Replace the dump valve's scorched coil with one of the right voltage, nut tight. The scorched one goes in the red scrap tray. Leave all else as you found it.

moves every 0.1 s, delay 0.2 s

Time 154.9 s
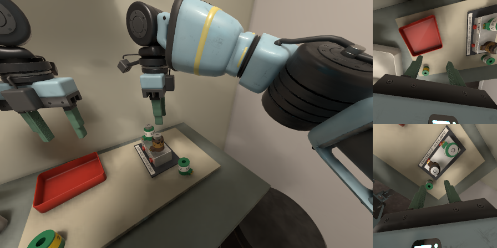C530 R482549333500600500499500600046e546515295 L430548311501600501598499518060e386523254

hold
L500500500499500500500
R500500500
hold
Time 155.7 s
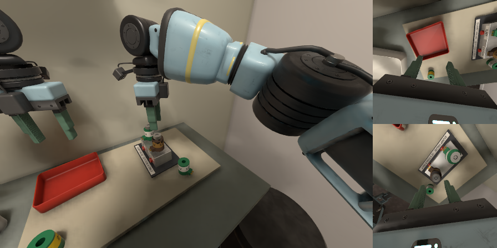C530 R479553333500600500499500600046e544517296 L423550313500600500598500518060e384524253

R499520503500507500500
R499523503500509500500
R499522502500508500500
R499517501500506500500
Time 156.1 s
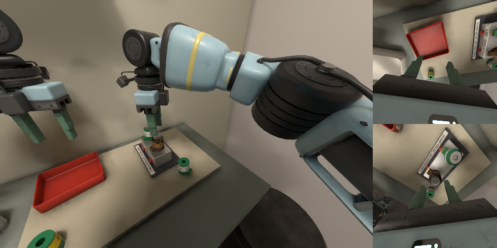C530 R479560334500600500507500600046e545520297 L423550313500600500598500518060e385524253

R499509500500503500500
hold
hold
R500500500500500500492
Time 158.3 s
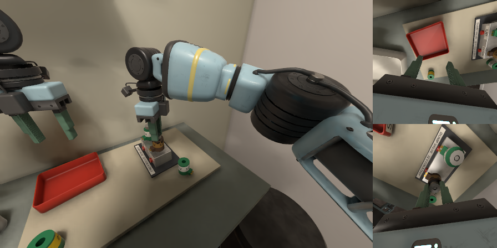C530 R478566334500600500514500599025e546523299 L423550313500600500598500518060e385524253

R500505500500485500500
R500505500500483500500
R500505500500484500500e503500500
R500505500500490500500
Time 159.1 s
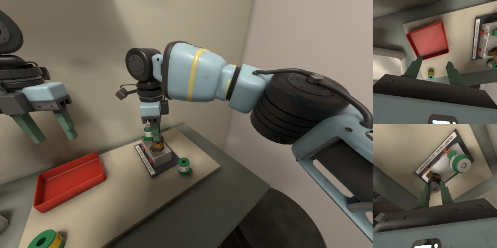C530 R478566334500600500487500599025e546524299 L423550313500600500598500518060e384525253

R500505500500489500500
R500504500500472500500
R500504500500456500500
R500504500500448500500e502504501
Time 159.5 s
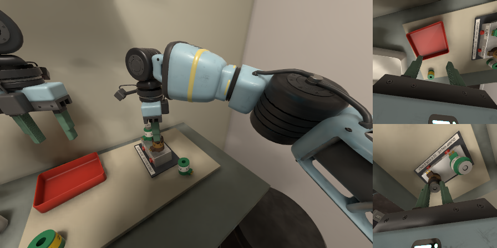C530 R478566334500600500475500597025e546524299 L423550313500600500598500518060e384525253

R500504500500446500500e502504501
R500504500500446500500e501505502
R500504501500446500500e502504501
R500504501500446500500
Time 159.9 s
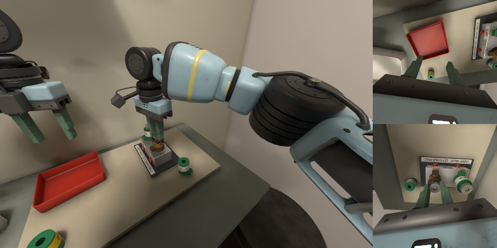C530 R478566334500600500415500553025e546525299 L423550313500600500598500518060e385525253

R500503501500446500500
R500503501500446500500
R500503501500446500500e501503501
R500503501500446500500
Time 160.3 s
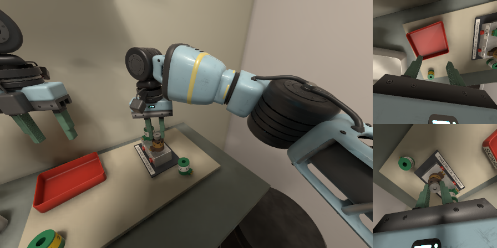C530 R478566334500600500403500476025e546527300 L423550313500600500598500518060e384525253

R500503501500446500500
R500503500500447500500
R500503500500446500500e501502501
R499502500500446500500
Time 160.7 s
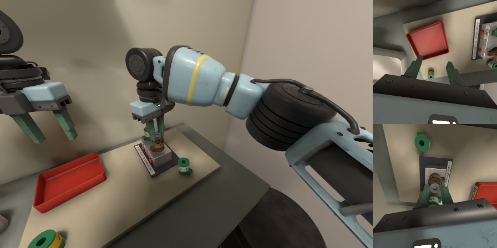C530 R478566334500600500450500413025e546528300 L423550313500600500598500518060e384525253

R499502500500446500500
R500502500500446500500
R500502500499446500500e499500500
R500502500499446500500
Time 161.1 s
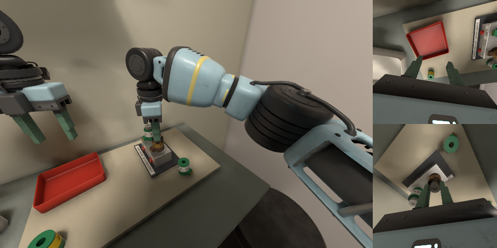C530 R478566334500600500527500404025e546529300 L423550313500600500598500518060e384525253

R500502500500446500500
R500501500500446500500
R500501499499446500500e499501500
R500501499500446500500
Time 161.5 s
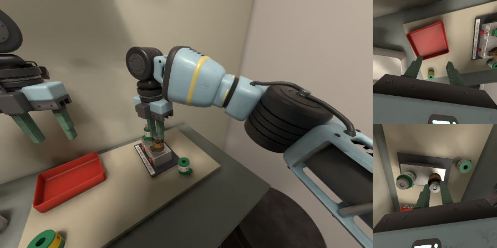C530 R478566334500600500588500452025e546530300 L423550313500600500598500518060e385524253

R500501499500446500500
R500501499500447500500
R500501499500448500500e500499500
R500501500500454500500
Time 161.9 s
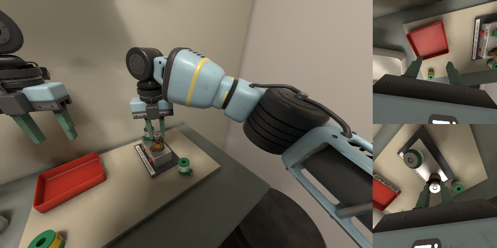C530 R478566334500600500595500531025e545531301 L423550313500600500598500518060e385525253

R501501500500465500500
R501501500500480500500
hold
hold
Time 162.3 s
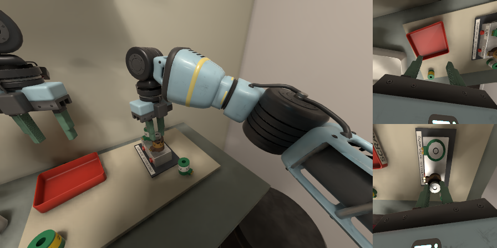C530 R478566334500600500561500580025e545531301 L423550313500600500598500518060e385525253

hold
R501501500500504500510
R501501500500511500500
R501501500500529500500
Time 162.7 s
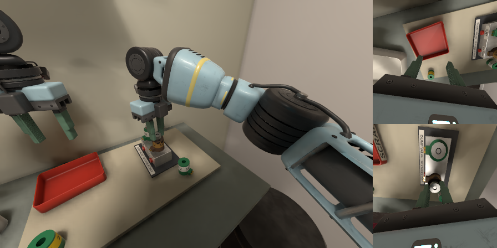C530 R478566334500600500559500581025e545531301 L423550313500600500598500518060e385525253

R500500500500547500500
R499499500500554500500e499495499
R499499500500555500500
R500499500500556500500
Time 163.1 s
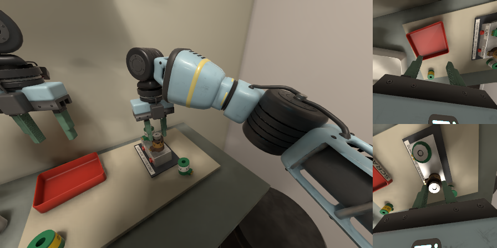C530 R478566334500600500595500532035e545531301 L423550313500600500598500518060e385525253

R500501500500555500500
R500501500500555500500e500498500
R500500500499555500500
R500499500500556500500e500495499
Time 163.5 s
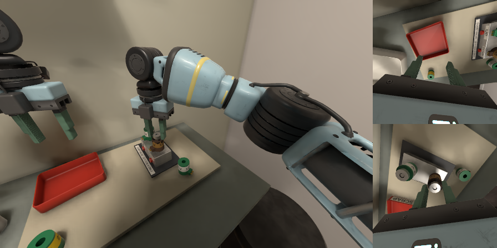C530 R478566334500600500588500452035e545530301 L423550313500600500598500518060e385524253

R500500499500555500500
R500500500500555500500
R500500500500555500500
R500500500500555500500e501496499
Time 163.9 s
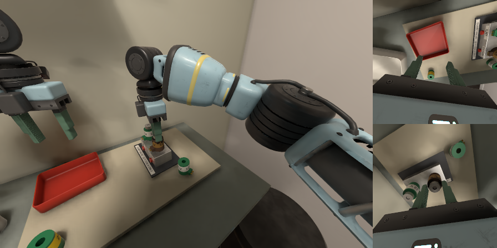C530 R478566334500600500533500406035e546529300 L423550313500600500598500518060e385524253

R500500500500556500500
R500500500500556500500
R500500500500555500500e500496499
R500500500500555500500
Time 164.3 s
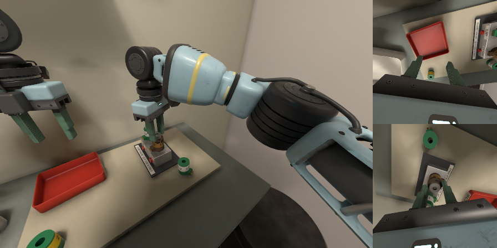C530 R478566334500600501452500412035e546528300 L423549313500600500598500518060e385524253

R500499500500555500500
R500500500499555501500e502497499
R500500500500556501500
R500500500500556500500
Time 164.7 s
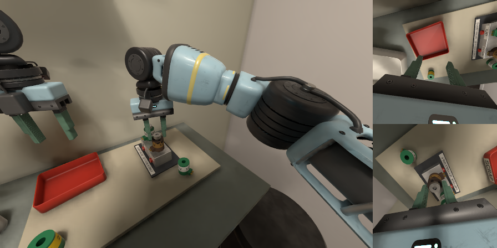C530 R478566334500600500403500475035e546527300 L423550313500600500598500518060e384524253

R500500500500555500500e500497499
R500500500500555500500
R500500500500555500500e500494498
R500500500500555500500
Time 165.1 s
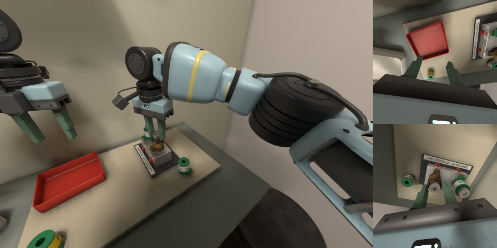C530 R478566334500600500423500564035e546525299 L423550313500600500598500518060e385524253

R500500500500554500500
R500500500500547500500
R500500500500537500500
R500500500500523500500e500497499
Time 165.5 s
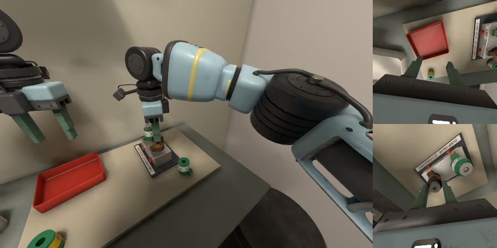C530 R478566334500600500483500598035e546524299 L423550313500600500598500518060e385524253

R500500500500511500483
R500500500500501500500
R500500500500491500500
R500500500500474500500
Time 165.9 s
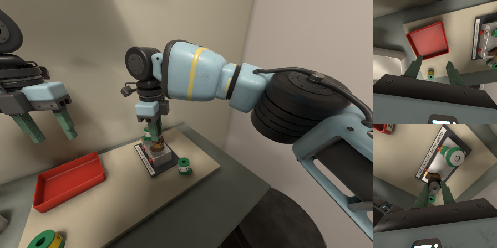C530 R478566334500600500512500599025e546523299 L423550313500600500598500518060e384525253

R500500500500457500500e500502501
R500500500500449500500
R500500500500448500490
R500500500500448500500e500503501
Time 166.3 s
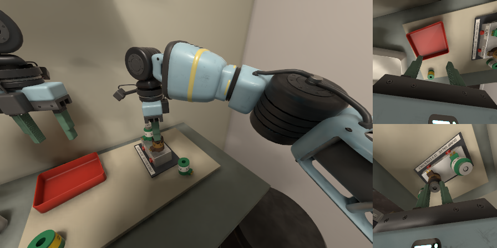C530 R478566334500600500457500590024e546525299 L423550313500600500598500518060e384525253

R500500500500448500500
R500500500500448500500
R500500500500448500500e500503501
R500500500500448500500
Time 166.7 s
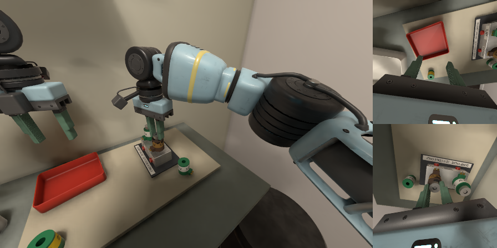C530 R478566334500600500410500543024e546526299 L423550313500600500598500518060e384525253

R500500500500448500500e501500500
R500500500500448500500
R500500500500448500500
R500500500500448500500
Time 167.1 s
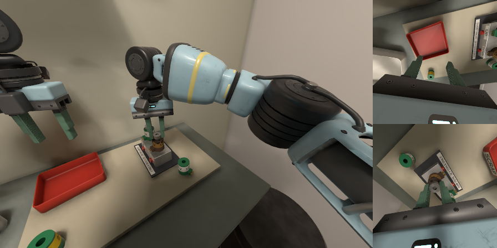C530 R478566334500600500406500467024e546527300 L423550313500600500598500518060e385525253

R500500500500448500500e498502501
R500500500500448500500
R500500500500448500500
R500500500500448500500e500501500
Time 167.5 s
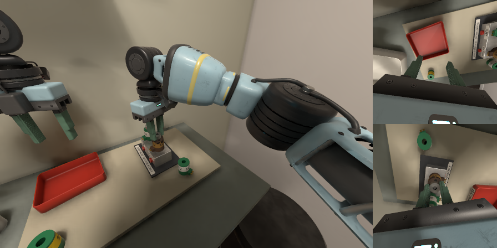C530 R478566334500600500457500410024e546528300 L423550313500600500598500518060e384524253

R500500500500448500500
R500500500500448500500
R500500500500448500500e500501500
R500500500500448500500
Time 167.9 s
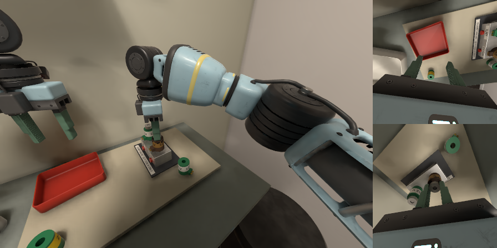C530 R478565334500600500532500405024e546529300 L423550313500600500598500518060e385524253

R500500500500448500500
R500500500500447500500
R500500500500448500500e499500500
R500500500500449500500
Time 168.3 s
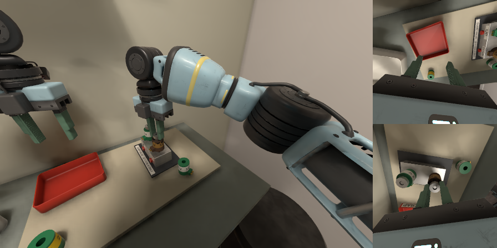C530 R478566334500600500594500465024e545531301 L423550313500600500598500518060e385525253

R500500500500448500500
R500500500500448500500e499499500
R500500500500449500500
R500500500500456500500
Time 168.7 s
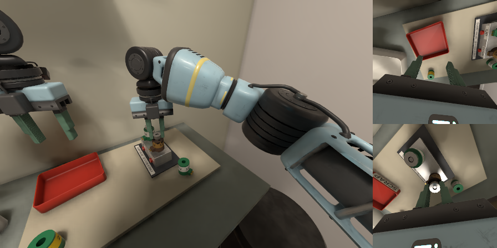C530 R478566334500600500595500532024e545531301 L423550313500600500598500518060e384525253

R500500500500466500500
R500500500500480500500
hold
hold
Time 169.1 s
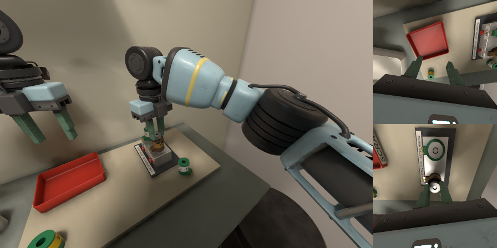C530 R478566334500600500561500579024e545531301 L423550313500600500598500518060e384525253

hold
R500501500500504500511
R500501500500511500500
R500500500500529500500e502497499
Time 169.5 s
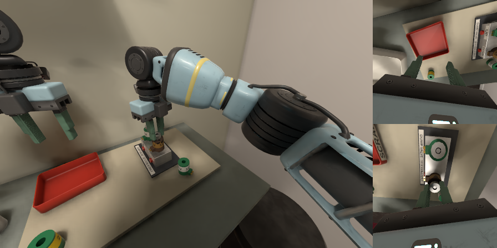C530 R478566334500600500559500581026e545531301 L423550313500600500598500518060e384525253

R500499500500546500500
R501499500500553500500
R500500500500555500500
R500501500500556500500e500497500
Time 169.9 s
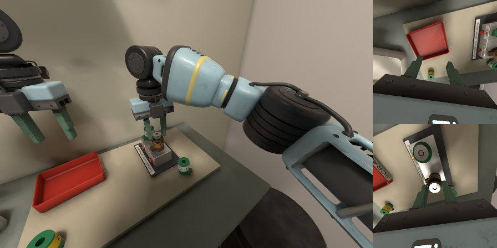C530 R478565334500600500591500542035e545530300 L423550313500600500598500518060e385524253

R500501500500556500500
R500499500500555500500
R500500500500555500500e499497500
R500500500500556500500
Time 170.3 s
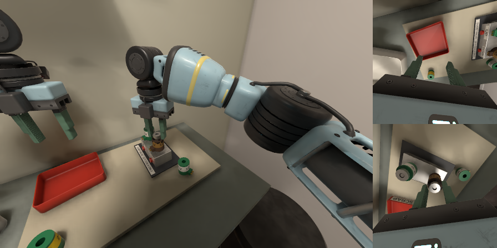C530 R478566334500600500592500461035e545530301 L423550313500600500598500518060e385524253

R500500500500555500500
R500500500500555500500e501497499
R499500500500556500500
R500499500500556500500
